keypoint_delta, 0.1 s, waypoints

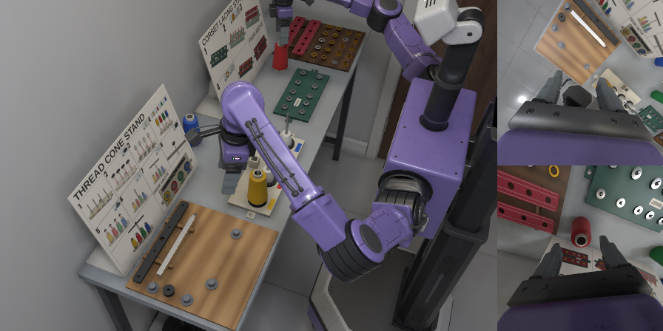R 112 988 1498, 0 100 0, 13 0 -99, 71. L -51 818 697, -17 98 -2, -13 0 99, 64. Base. Camera 1131, 0 75 66, 100 0 0

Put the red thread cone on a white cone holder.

R499525498501500500498500500 L500500500
